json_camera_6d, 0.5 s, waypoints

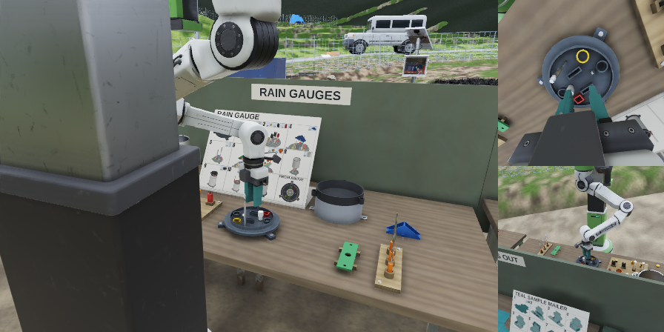R 15 114 1100, 0 94 33, -63 -25 74, 31. Base. Camera 548, 0 -95 -33
{"arm": {"position": [0.015, 0.114, 1.100], "rotation": [-0.779, 0.208, -0.592, -0.627, -0.254, 0.736], "gripper": 0.031}, "base": [0.000, 0.000, 0.000]}

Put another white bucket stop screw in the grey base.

{"arm": {"position": [-0.058, 0.099, 1.147], "rotation": [-0.195, 0.322, -0.927, -0.981, -0.060, 0.185], "gripper": 0.031}, "base": [0.000, 0.000, 0.000]}
